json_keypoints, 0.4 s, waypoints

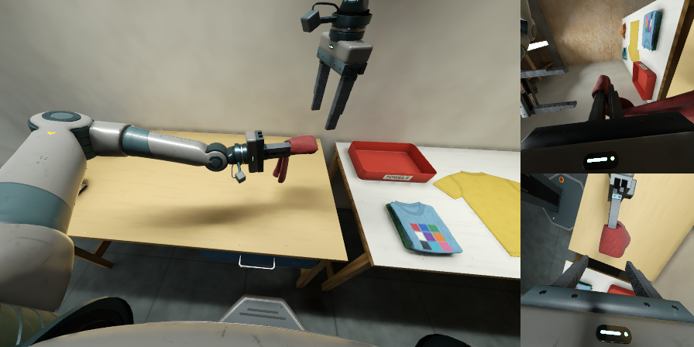R 578 -123 1230, 0 -1 -100, 97 25 0, 89. L 567 -79 1118, 24 -97 0, -3 -1 -100, 8. Base. Head 5 48. Camera 135 7 1473, 66 6 -75, 9 -100 0
{"right": {"points": [577.6, -122.2, 1350.2, 524.8, -136.6, 1230.3, 630.6, -109.4, 1230.2]}, "left": {"points": [538.1, 37.7, 1118.1, 566.6, -78.8, 1104.1, 567.5, -78.6, 1131.7]}, "base": [0.0, 0.0, 0.000], "head": [0.089, 0.838]}

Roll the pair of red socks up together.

{"right": {"points": [577.6, -122.2, 1350.2, 524.8, -136.5, 1230.3, 630.7, -109.3, 1230.2]}, "left": {"points": [536.9, 37.1, 1118.2, 565.5, -79.4, 1104.5, 566.4, -79.3, 1131.0]}, "base": [0.0, 0.1, 0.000]}
